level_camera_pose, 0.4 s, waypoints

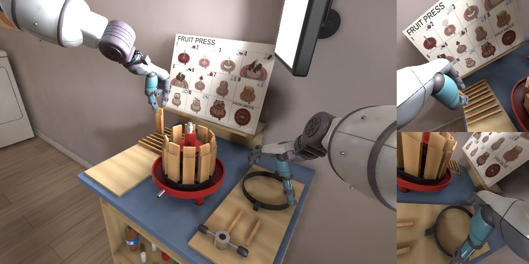R 236 441 529, 0 100 0, -34 0 94, 119, tips 22 -38 136, 30 153 137, 6 153 138. L -128 290 755, 5 100 5, -54 7 -84, 8, tips 21 -38 153, 24 -78 155, 9 -55 92. Base. Camera 489, 2 47 88, 100 -5 0
R559610382500600500466500594119t500500500i500500500m500500500 L468572439505600505446507416008t500500500i500500500m500500500 B500500500

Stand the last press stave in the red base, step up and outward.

R559611382500600500466500594119 L464581462504600506457507410009t500501500i500501500m500500499
